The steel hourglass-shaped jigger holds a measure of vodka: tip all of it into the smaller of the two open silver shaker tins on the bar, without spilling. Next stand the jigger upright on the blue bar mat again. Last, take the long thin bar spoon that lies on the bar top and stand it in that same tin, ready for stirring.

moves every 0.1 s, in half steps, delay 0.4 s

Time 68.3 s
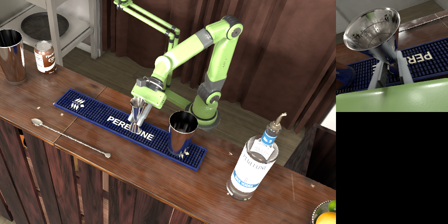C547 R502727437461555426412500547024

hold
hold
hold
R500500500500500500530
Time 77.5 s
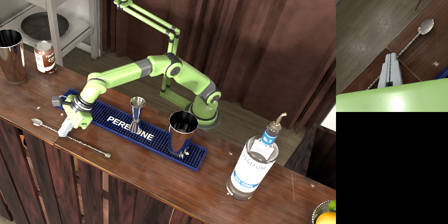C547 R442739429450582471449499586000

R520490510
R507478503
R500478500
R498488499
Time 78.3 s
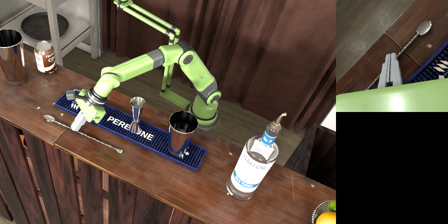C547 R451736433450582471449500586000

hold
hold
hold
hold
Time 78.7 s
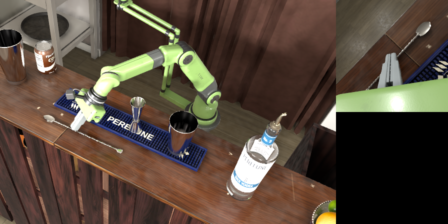C547 R451736433450582471449500586000

hold
hold
hold
hold
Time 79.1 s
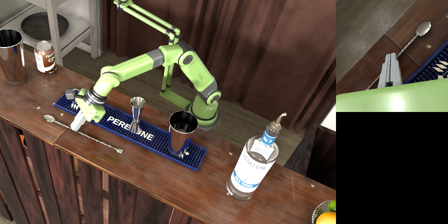C547 R451736433450582471449500586000

hold
hold
hold
hold
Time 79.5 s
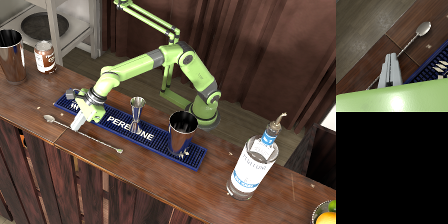C547 R451736433450582471449500586000

hold
hold
hold
hold
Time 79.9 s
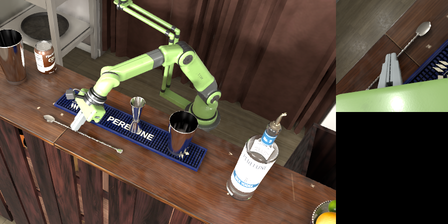C547 R451736433450582471449500586000

hold
hold
hold
hold
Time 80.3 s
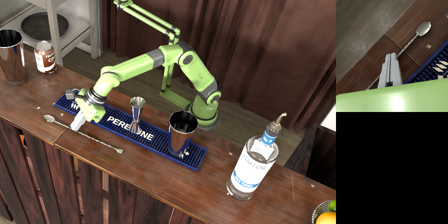C547 R451736433450582471449500586000

hold
hold
hold
hold
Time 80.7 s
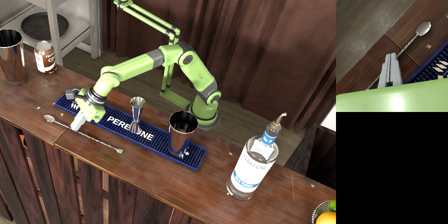C547 R451736433450582471449500586000

hold
hold
hold
hold
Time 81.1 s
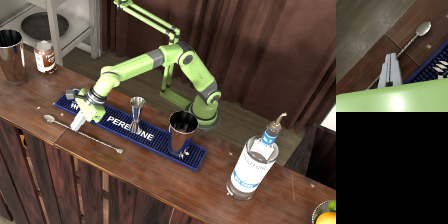C547 R451736433450582471449500586000

hold
hold
hold
hold
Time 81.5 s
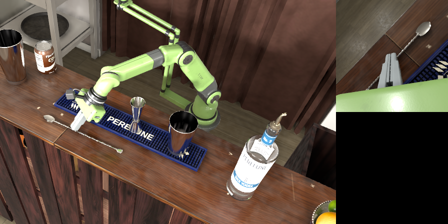C547 R451736433450582471449500586000

hold
hold
hold
hold
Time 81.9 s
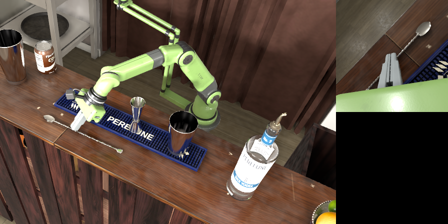C547 R451736433450582471449500586000

hold
hold
hold
hold
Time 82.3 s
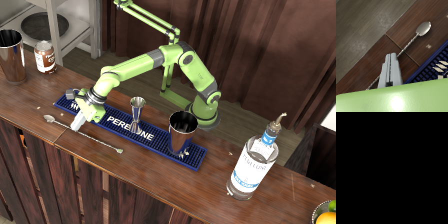C547 R451736433450582471449500586000

hold
hold
hold
hold
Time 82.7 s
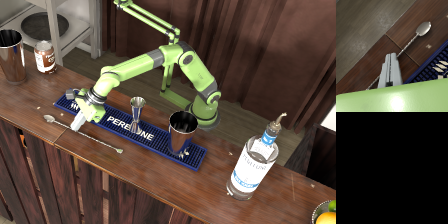C547 R451736433450582471449500586000

hold
hold
hold
hold
